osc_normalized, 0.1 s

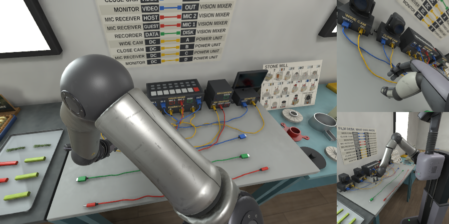R 496 -155 91, 18 6 -98, 30 -96 0, 26, tips 13 20 105, 20 59 106, 6 58 105, -8 34 55. Base. Head -49 45. Camera 104 -63 641, 46 -53 -71, -75 -66 0

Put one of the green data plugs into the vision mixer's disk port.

[0.029, 0.127, -0.022, -0.012, 0.007, 0.142, 0.36, 0.000, 0.000, 0.000, 0.000, 0.000, 0.000, 0.000, 0.000, 0.000, 0.000, 0.000, 0.000, 0.000, 0.000, 0.000, 0.000, 0.000]
